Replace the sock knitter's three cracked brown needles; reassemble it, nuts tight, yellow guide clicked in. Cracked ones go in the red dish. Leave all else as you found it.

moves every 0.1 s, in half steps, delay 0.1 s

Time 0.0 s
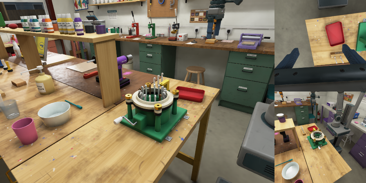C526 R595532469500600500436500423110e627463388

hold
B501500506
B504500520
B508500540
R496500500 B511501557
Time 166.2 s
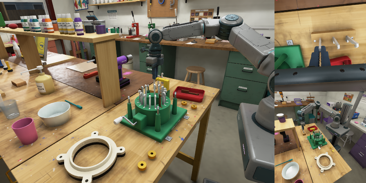C526 R522585470501600501562499579004e609521459

R500386500
R501372497e494450472
R500366496500510500500e488448468
R497368488500524500500e482446464
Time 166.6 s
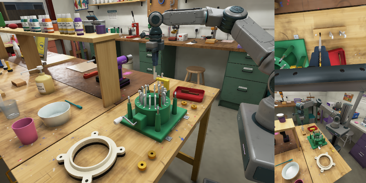C526 R522564469501600501562499579004e608512454

R493372475500554500500e478438455
R492382462500582500500e477436447
R491406454500606500500e480438443
R488430448500618500500e483444446
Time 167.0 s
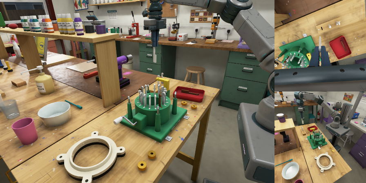C526 R521538465500600500585500553004e604500445

R488446447500624500500e486448447
R488450447500624500500e486452447
R488452447500624500500e485456445
R488452447500624500500e482458444
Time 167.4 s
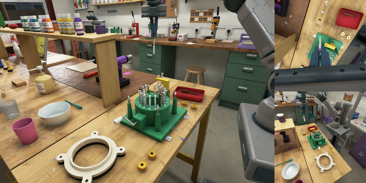C526 R518525454500600501596500473004e601489434

R489452446499626498500e482462444
R489452444500626500500e482466444
R487452445500626500500e482470444
R488452447500626500500e481474447
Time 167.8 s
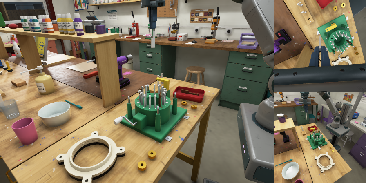C526 R516515443500600501541500409004e598481423

R488450447500626500500e480478450
R489452446500624500500e479484452
R489456444500624500500e480486454
R488464447500624500500e482488458
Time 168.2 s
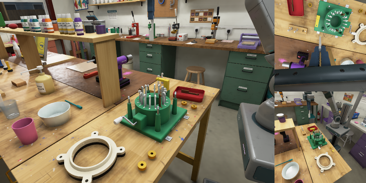C526 R513505432500600501456501410004e594476413

R489496450500618500500e497484462
R490536456500604500500
R493574470500572500500
R497598484500542500500
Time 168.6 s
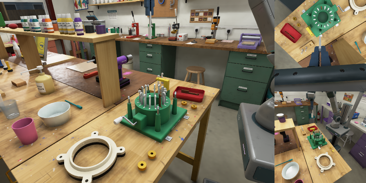C526 R511503423500600501408500462004e593473405

R500610496
R499610498
R500608500e509502511
R500608500e504506518
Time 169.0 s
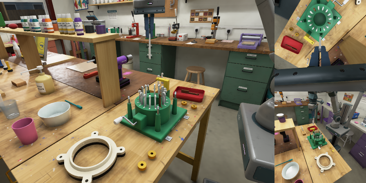C526 R511525420501600500401501487004e596471403

R501608502
R500606500
R499598498
R500584500
